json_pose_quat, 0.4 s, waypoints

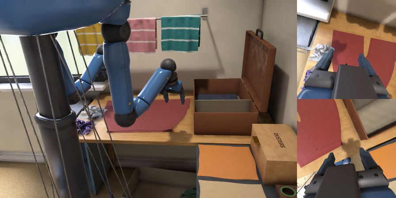R 418 -278 976, 34 6 -94, 14 -99 -1, 80. L 513 228 1038, 51 25 -82, 45 -89 0, 81. Base. Camera -696 -872 1516, 76 52 -38, 54 -84 -8
{"right": {"position": [0.418, -0.278, 0.976], "rotation": [0.017, -0.982, -0.066, -0.175], "gripper": 0.080}, "left": {"position": [0.513, 0.228, 1.038], "rotation": [0.067, -0.929, -0.221, -0.289], "gripper": 0.081}, "base": [0.000, 0.000, 0.000]}

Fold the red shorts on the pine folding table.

{"right": {"position": [0.395, -0.177, 0.958], "rotation": [0.040, -0.982, -0.114, -0.142], "gripper": 0.076}, "left": {"position": [0.527, 0.269, 1.005], "rotation": [0.073, -0.927, -0.243, -0.277], "gripper": 0.078}}
